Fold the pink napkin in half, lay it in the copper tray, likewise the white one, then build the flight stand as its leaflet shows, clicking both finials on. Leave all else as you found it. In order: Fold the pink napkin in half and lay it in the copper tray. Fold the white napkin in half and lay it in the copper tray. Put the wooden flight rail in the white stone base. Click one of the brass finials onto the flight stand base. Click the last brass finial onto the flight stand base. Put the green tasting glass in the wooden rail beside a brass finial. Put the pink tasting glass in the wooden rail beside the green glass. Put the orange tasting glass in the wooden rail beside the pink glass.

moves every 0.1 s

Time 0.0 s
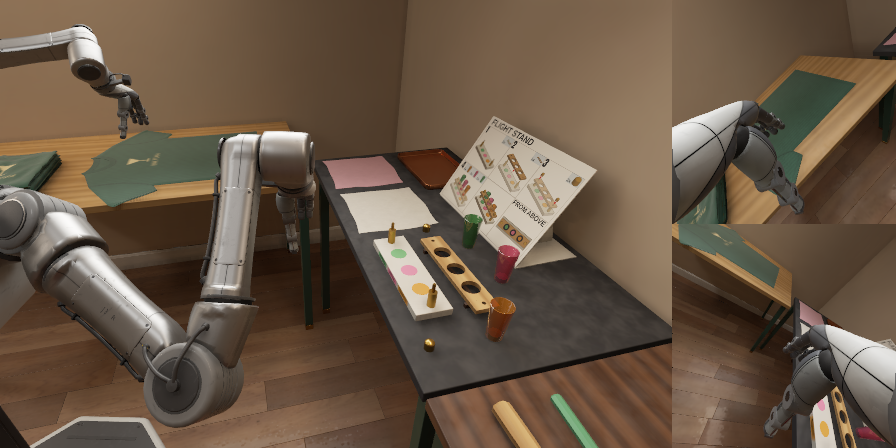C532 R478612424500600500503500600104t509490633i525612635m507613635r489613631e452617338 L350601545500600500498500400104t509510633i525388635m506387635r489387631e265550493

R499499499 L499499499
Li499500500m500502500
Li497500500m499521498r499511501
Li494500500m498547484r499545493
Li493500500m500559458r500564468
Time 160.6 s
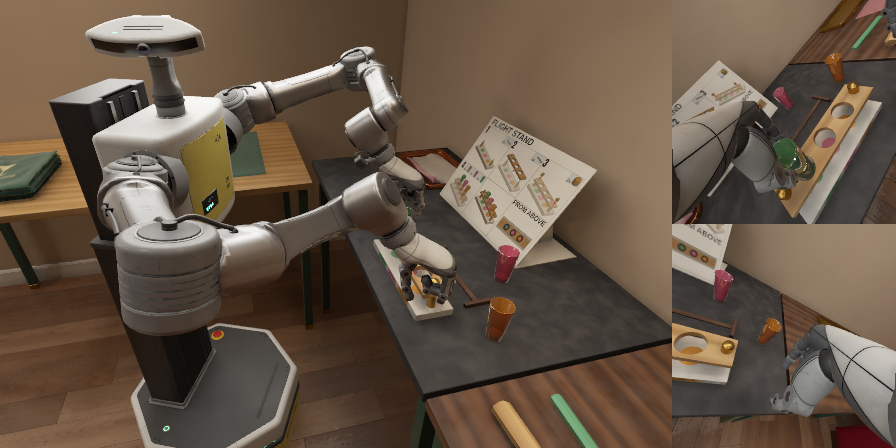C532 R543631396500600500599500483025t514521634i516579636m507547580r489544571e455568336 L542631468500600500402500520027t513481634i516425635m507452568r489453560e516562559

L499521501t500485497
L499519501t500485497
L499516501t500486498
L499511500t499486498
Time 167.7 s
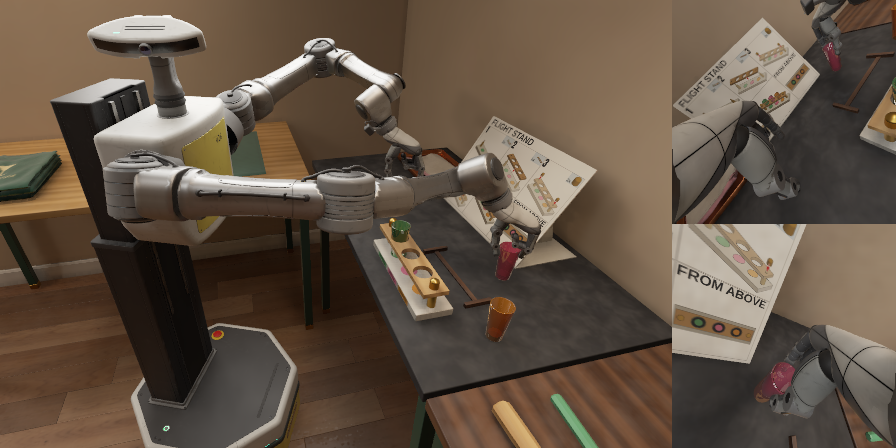C532 R605643449500600500598500481026t513519634i517574635m507547576r489544567e502585407 L550630522500600500402500518045t512491634i516407635m507453580r489457571e486562604

R498484499t501515498m500500497r500500497
R498490499t501515498m500500497r500501497
Rt501515498i502485496m500500497r500501497
Rt501515498m500500497r500501497
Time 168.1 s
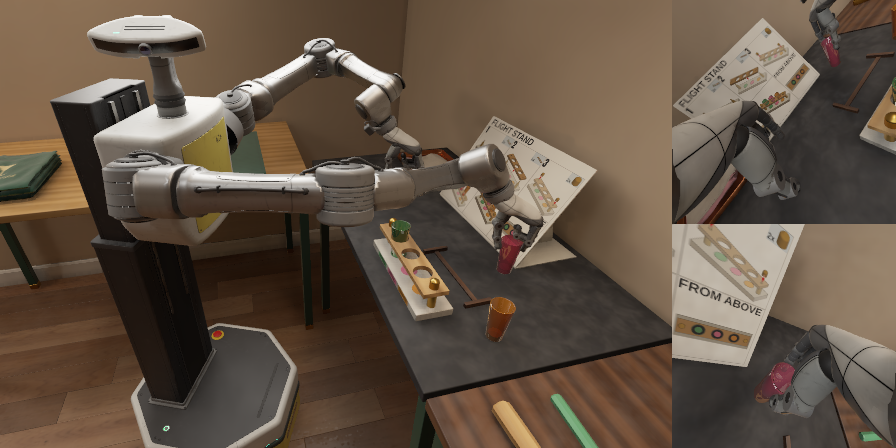C532 R605639449500600500598500481026t513518634i517574636m507547572r489544564e502582407 L550630522500600500402500518045t512491634i516407635m507453580r489457571e486562604

Rt501515498m500500497
R498498499t501516498m500501497r500501498
R493495499t501516497
R487492500t501516497m500501499r500501499
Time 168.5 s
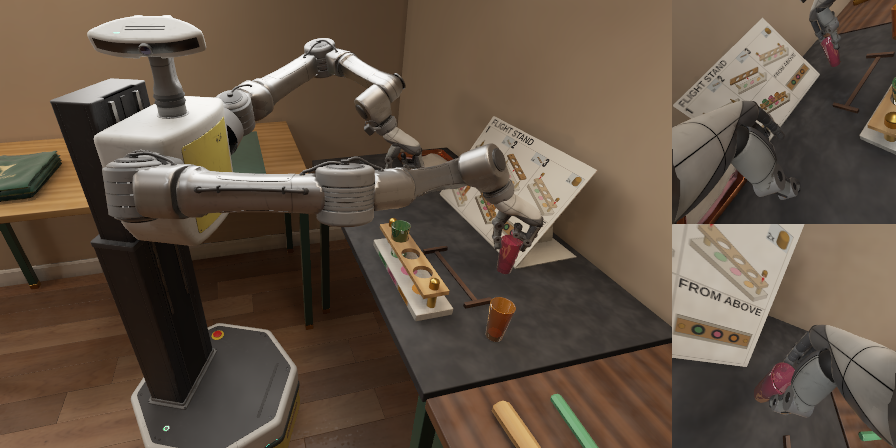C532 R605639449500600500598500481026t513518634i517574636m507547569r489545561e502581406 L550630522500600500402500518045t512491634i516407635m507453580r489457571e486562604

R475486500t501516497m500501499r499501499
R464481500t501515498
R455479500t501515498e490478466
R451480502500500501500t501515498
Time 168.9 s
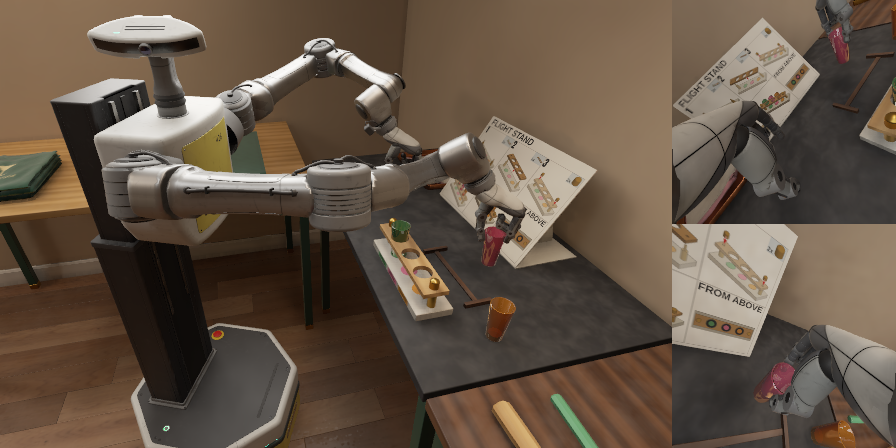C532 R592632450501600500598499481027t513518634i517574636m507549568r488546560e499575393 L550630522500600500402500518045t512491634i516407635m507453580r489457571e486562604

R448481502t501516497
R447483502t501516497
R447486502t501516497
R447488502t501515498e489486481
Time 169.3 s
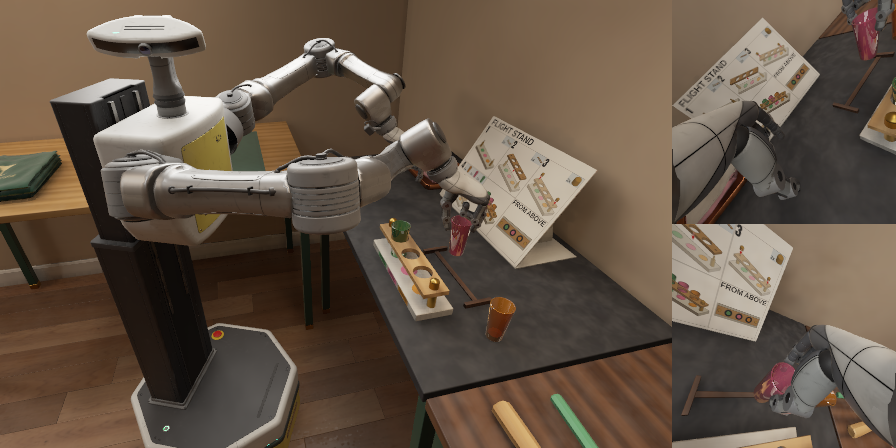C532 R571626451502600500598499481027t513518634i517574636m507549567r488546560e494568380 L550630522500600499402500518045t512491634i516407635m507453580r489457571e486562604

R447492502t501515498e489487483
R448496502t501515498e491492486
R457501501t501516498e493495489
R469504501t501516497e496498493
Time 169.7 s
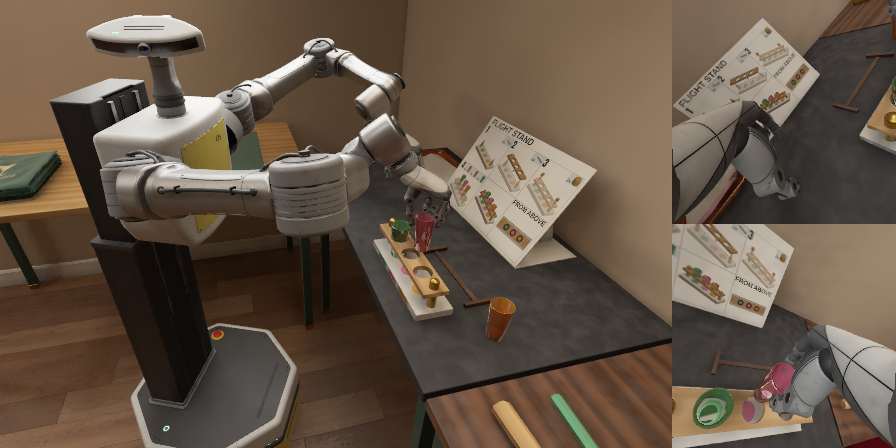C532 R551624451501600500598499481027t513518634i517574636m507549567r488546560e489564373 L550630522500600499402500518045t512491634i516407635m507453580r489457571e486562604

R482504500t501516497
R491502500t501516497
Rt501515498
hold
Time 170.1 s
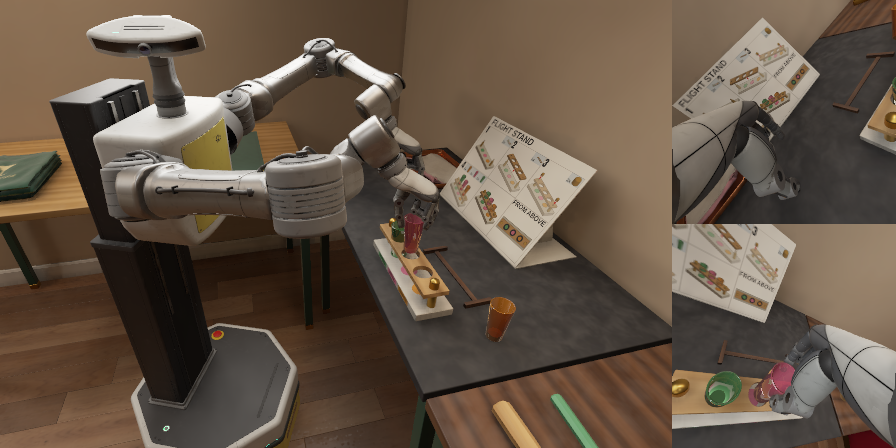C532 R546626452500600500598500481027t513518634i517574636m507549567r488546560e489564372 L550631522500600500402500518045t512491634i516407635m507453580r489457571e486562604

R499499499
Rt502516497
hold
hold
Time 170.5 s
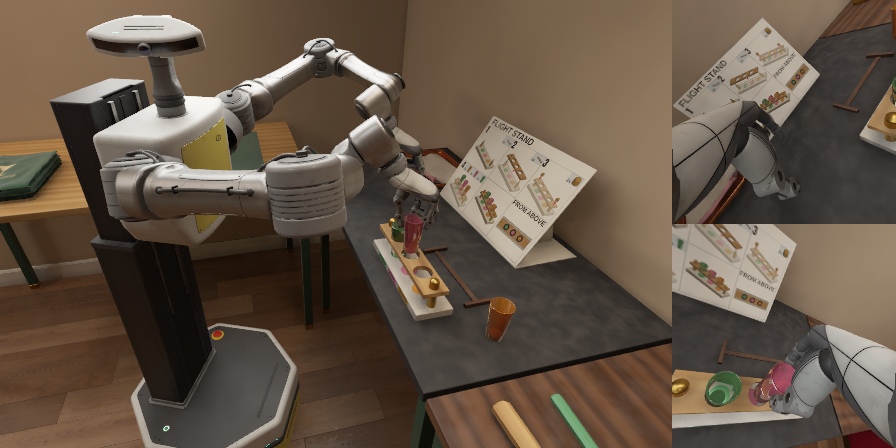C532 R546626452500600500598500481027t513518634i517574636m507549567r488546560e489564372 L550630522500600500402500518045t512491634i516407635m507453580r489457571e486562604

hold
R499499500
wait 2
R499500499
R500501499
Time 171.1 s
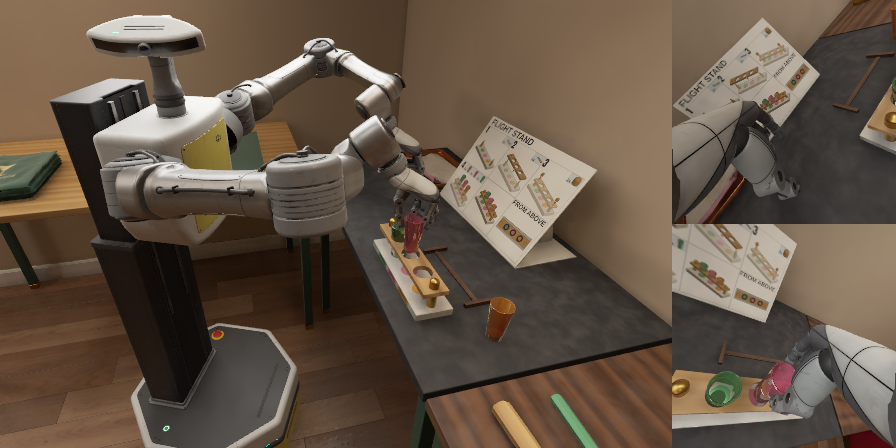C532 R547626452500600500598500481027t513518634i517574636m507549567r488546560e489564373 L550630522500600500402500518045t512491634i516407635m507453580r489457571e486562604

R500504499
R500507499
R499513499
R499518499
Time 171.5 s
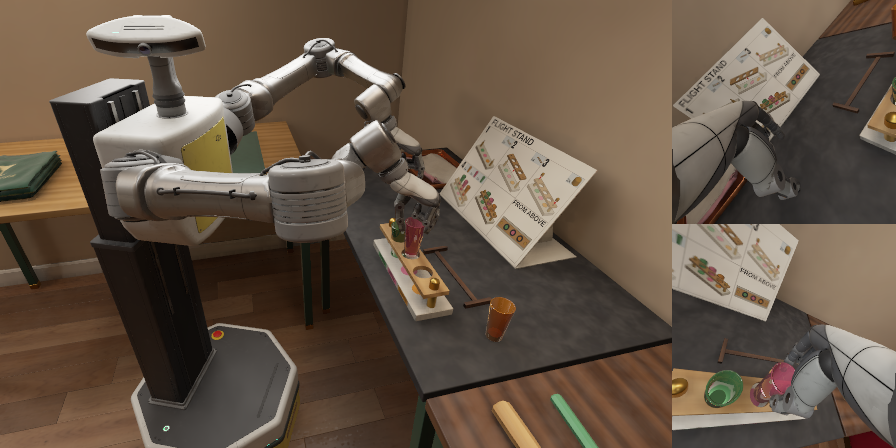C532 R547629452500600500598500481027t513518634i517574636m507549567r488546560e490566373 L550630522500600500402500518045t512491634i516407635m507453580r489457571e486562604

R499521499
R499521499
R499519499
R498516499
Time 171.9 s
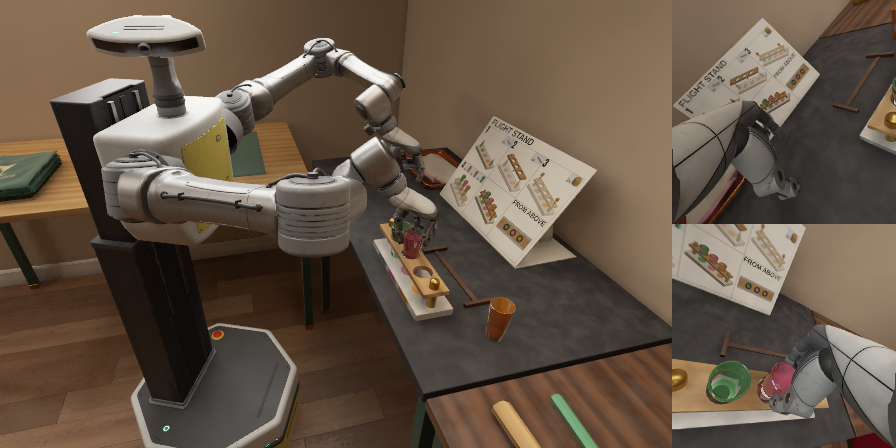C532 R547637452500600500598500481027t513518634i517574636m507549567r488546560e491572373 L550630522500600500402500518045t512491634i516407635m507453580r489457571e486562604

R498510500
R498506500t502512499i501489498
R499503499t500504500i500496499
R499501499t500499500i500501500
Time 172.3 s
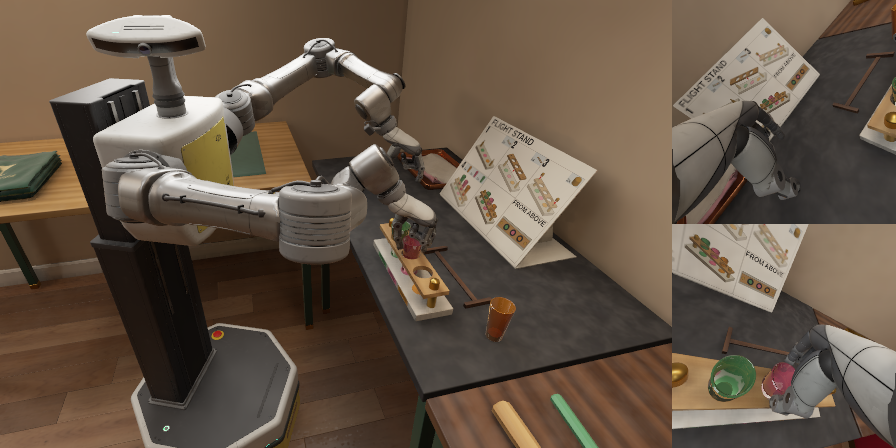C532 R547641452500600500598500481027t513518634i517574636m507549567r488546560e491575373 L550630522500600500402500518045t512491634i516407635m507453580r489457571e486562604

hold
Ri500501500
Rt500499500i500501500
Rt499498500i500503500
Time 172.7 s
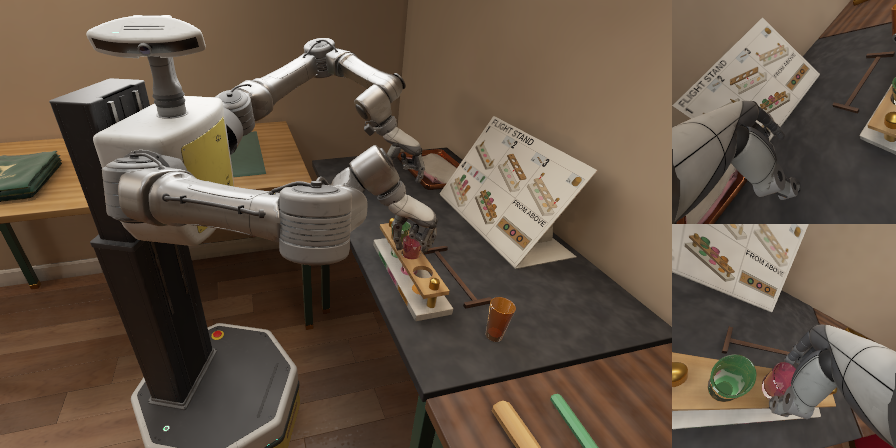C532 R547642452500600500598500481030t513516634i517576636m507549567r488546560e491575373 L550631522500600500402500518045t512491634i516407635m507453580r489457571e486562604

Rt499494500i500508500m500499504r500499503
Rt499492500i500513500m500499506r500499505
Rt499491500i500514500m500500506r500499507
Rt499495500m500500507r501499506
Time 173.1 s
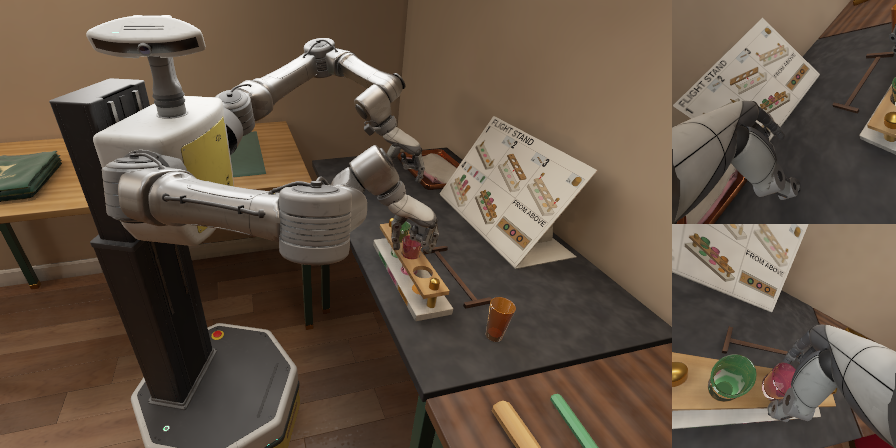C532 R547642452500600500598500481043t512508634i517588636m507548573r488545565e491575373 L550630522500600500402500518045t512491634i516407635m507453580r489457571e486562604

Rt500498500m500500506r501499505
R499497499t500501500m500499505r501498504
R499494499t500502500r500499503e500494502
R500487497t500503500m500500502
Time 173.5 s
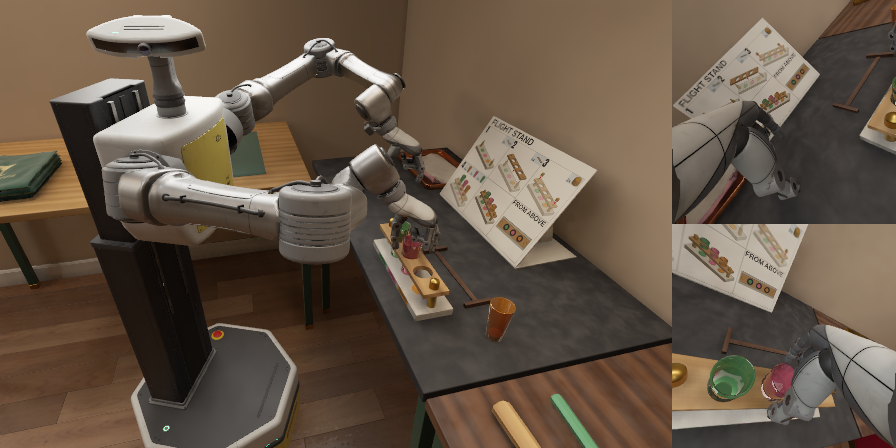C532 R547641452500600500598500481046t511507634i517592636m507547579r490543570e491574373 L550630522500600500402500518045t512491634i516407635m507453580r489457571e486562604

R503478493
R510473485
R518471475
R525475465
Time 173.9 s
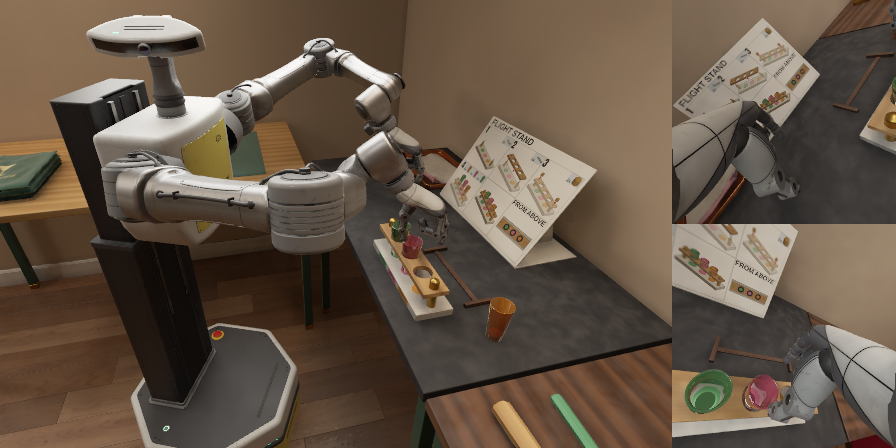C532 R552631446500600500598500481045t512509634i517592636m507547580r489544571e488568369 L550630523500600500402500518045t512491634i516407635m507453580r489457571e486562604

R531481458e488492484
R533488455e490497486
R534494454e492502488
R534500454e495506491
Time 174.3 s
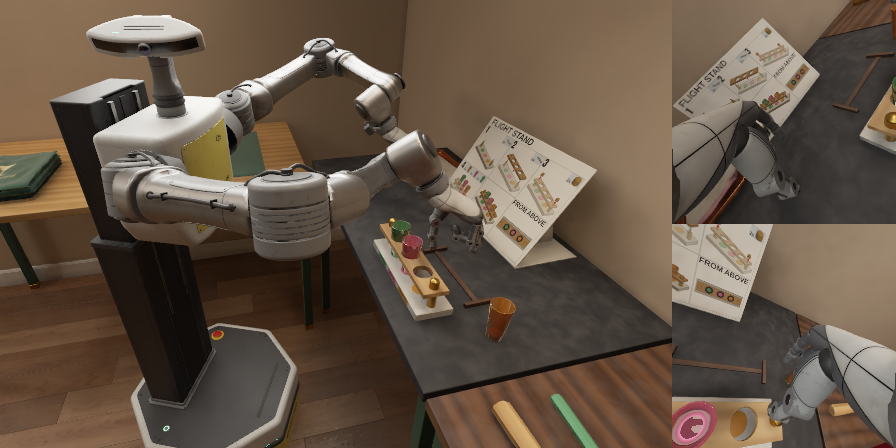C532 R565626429499600500598501481045t512509634i517592636m507547580r489544571e484566363 L550630522500600500402500518045t512491634i516407635m507453580r489457571e486562604

R534505454
R533509455
R532514457
R527515463
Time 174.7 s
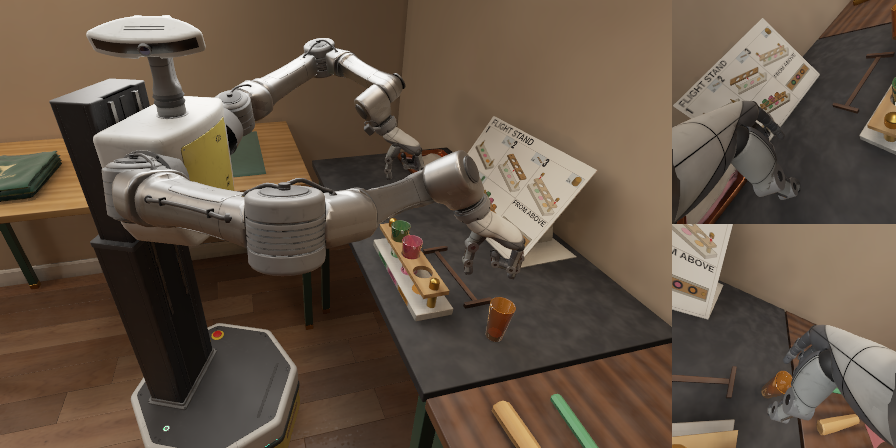C532 R580629411499600500598501481045t512509634i517592636m507547580r489544571e483570361 L550630522500600500402500518045t512491634i516407635m507453580r489457571e486562604

R519515473
R511511484
hold
R500501499
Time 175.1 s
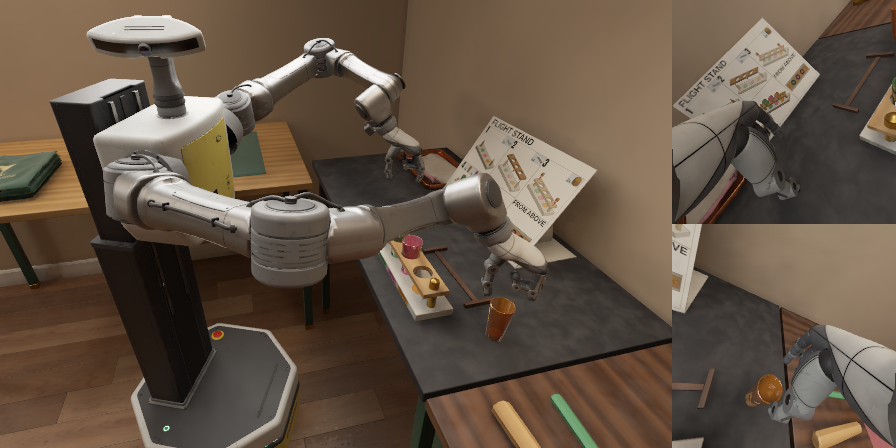C532 R586634403499600500598501481045t512509634i517592636m507547580r489544571e483574361 L550630522500600500402500518045t512491634i516407635m507453580r489457571e486562604

hold
hold
hold
R499504500
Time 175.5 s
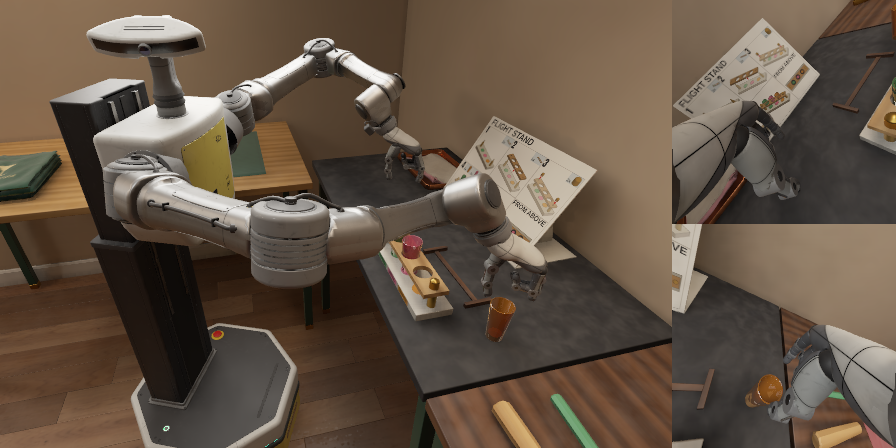C532 R586634403500600500598500481045t512509634i517592636m507547580r489544571e483574361 L550630522500600500402500518045t512491634i516407635m507453580r489457571e486562604

R499509500
R498517499e503510502
R498523499i499499500e504511503
R498523499t501503500i500496500
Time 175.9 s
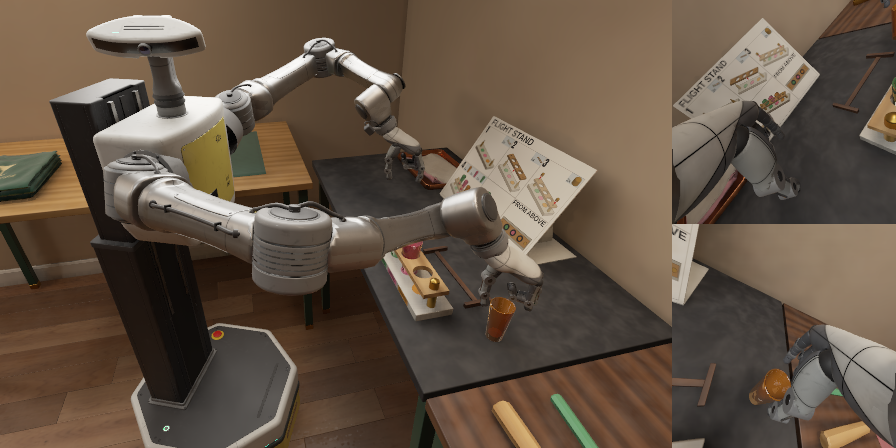C532 R586642403500600500598500481044t512509634i516592636m507547580r489544571e484577361 L550630522500600500402500518045t512491634i516407635m507453580r489457571e486562604

R499518500i500496500
R499512500t501503500i500496500
R499506500t501503500i500496500
Ri500496500
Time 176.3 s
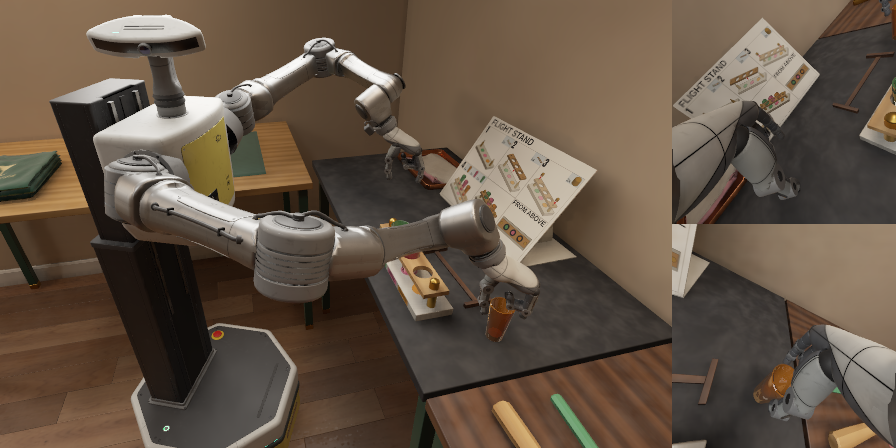C532 R586647403500600500598500481038t512513634i516587636m507547580r489544571e484581361 L550630522500600500402500518045t512491634i516407635m507453580r489457571e486562604

Rt501503500i500495500
Ri500495500
Ri500494500
Rt501502500i500494499
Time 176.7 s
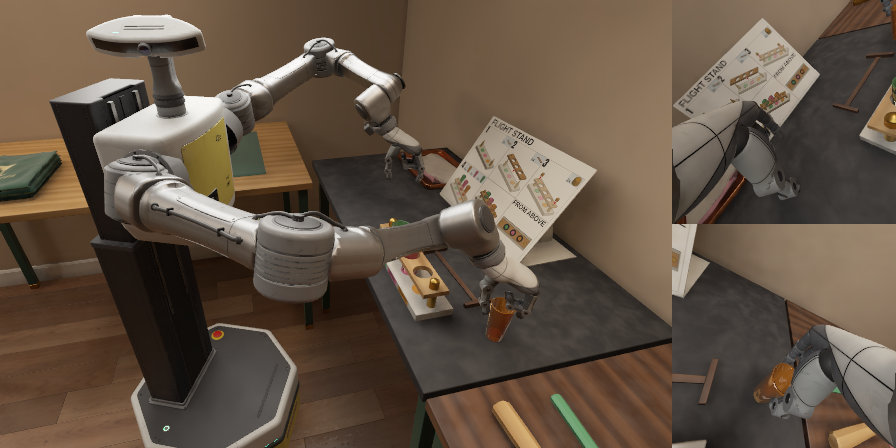C532 R586647403500600500598500481033t513515634i516580636m507547580r489544571e484581361 L550630522500600500402500518045t512491634i516407635m507453580r489457571e486562604

Rt501503500i500494499
Rt501504500i500495500
hold
Rt500501500i500499500
Rt500507500i500494499m500500498r500500499
R498497500t500512498i501489497m500500496r500500497
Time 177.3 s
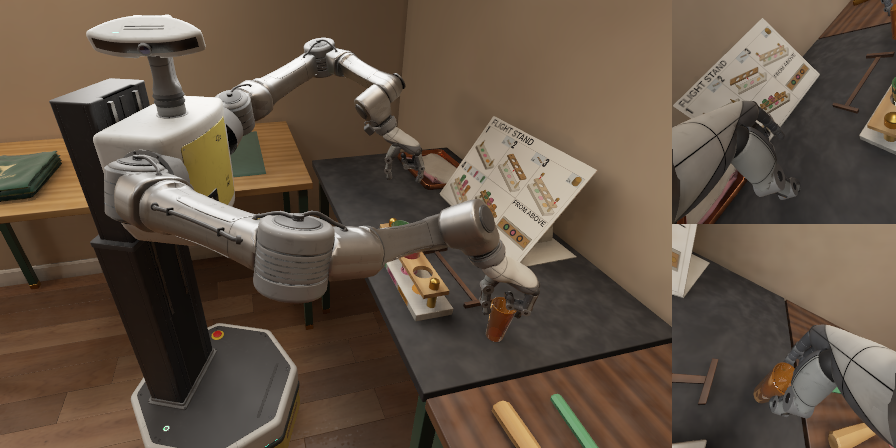C532 R586647403500600500598500481029t513517634i517576636m507547580r489544571e484581361 L550630522500600500402500518045t512491634i516407635m507453580r489457571e486562604

R498493500t501515498i502487497
R499487500t501516498i502485497m500500497r500500497
R499483499t501516498m500500497r500500497
R499482500t501515498m500500497r500500497
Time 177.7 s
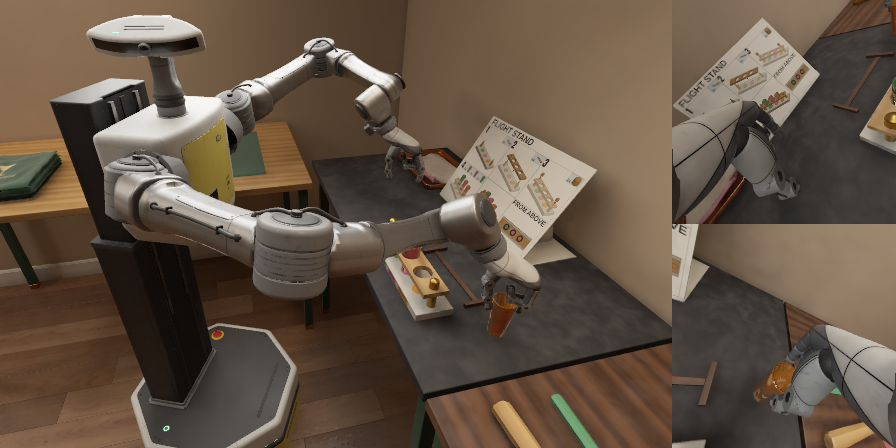C532 R586643403500600500598500481026t513519634i517575636m507547576r489544567e484579361 L550630522500600500402500518045t512491634i516407635m507453580r489457571e486562604

R498486500t501515497i501485496m500500497r500500497
R499492500t501515497m500500497r500501497
Rt501515497m500500497r500501497
Rt501515498m500500497r500501497
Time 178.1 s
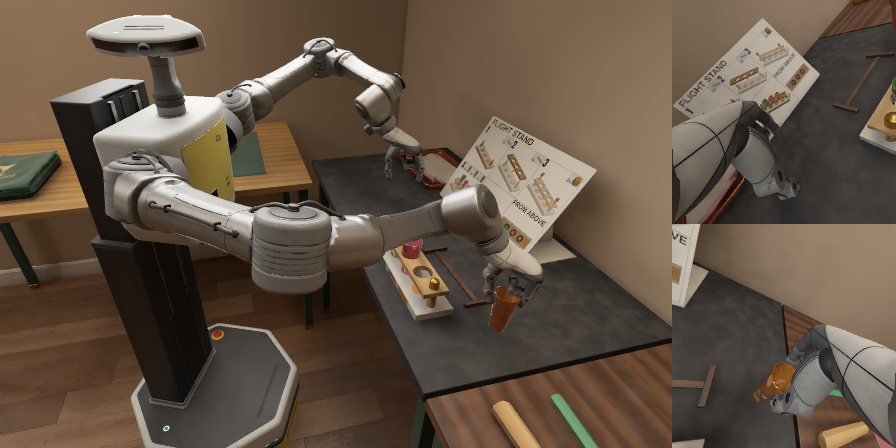C532 R586639403500600500598500481026t513518634i516575635m507547572r489544563e484577361 L550630522500600500402500518045t512491634i516407635m507453580r489457571e486562604

Rt501516498m500500497
R498497500t500516498m500501497r500501498
R495492502t500516498i502486497
R492485505t500516498r500502499
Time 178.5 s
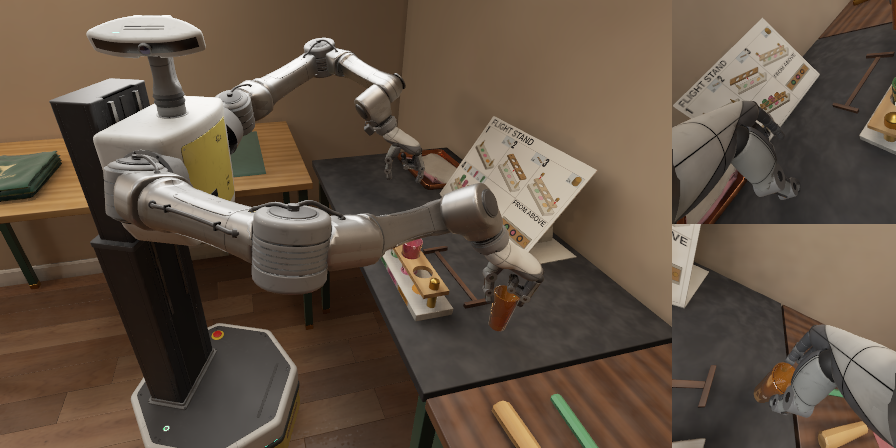C532 R586639403500600500598500481027t513518634i516575635m507548568r489545561e484576360 L550630522500600500402500518045t512491634i516407635m507453580r489457571e486562604

R486475511t500516498
R480468517t500516497e497481500
R474466523t500515497e495476500
R469468527t500515497
